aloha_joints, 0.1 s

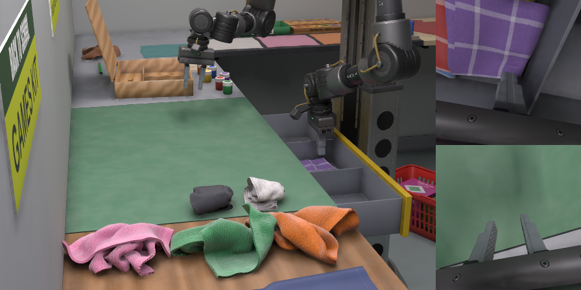R joints 0 18 -36 112 56 -100 -95, 377 -242 881, 14 -3 -99, 97 -21 14, 36. L joints -3 20 -76 93 -20 -74 84, 90 83 724, -7 1 -100, -21 -98 0, 0. Torso joints 932. Base. Camera 1090 1719 1437, -35 -87 -34, -92 38 -1
[-0.049, 0.346, -1.321, 1.624, -0.354, -1.288, 1.463, 0.00, -0.003, 0.310, -0.628, 1.949, 0.977, -1.742, -1.657, 0.33, 0.932, 0.000, 0.000, 0.000]

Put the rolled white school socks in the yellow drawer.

[-0.074, 0.353, -1.278, 1.680, -0.385, -1.335, 1.457, 0.00, -0.003, 0.309, -0.627, 1.949, 0.977, -1.742, -1.658, 0.33, 0.932, 0.000, 0.000, 0.000]
